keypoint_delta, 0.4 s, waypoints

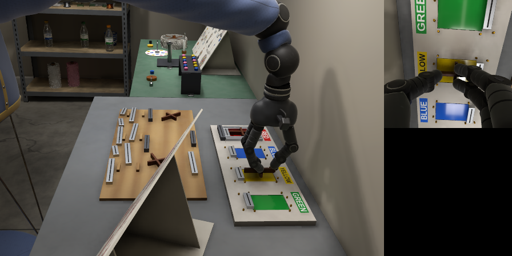R 211 505 869, 0 100 0, -100 0 -7, 19, tips 0 -22 176, 15 20 178, -15 20 178. Base. Camera 561, 2 43 90, 100 -4 0

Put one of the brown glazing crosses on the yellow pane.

R498509501486500498515500500t500509496i500493497m500493497 B500500500
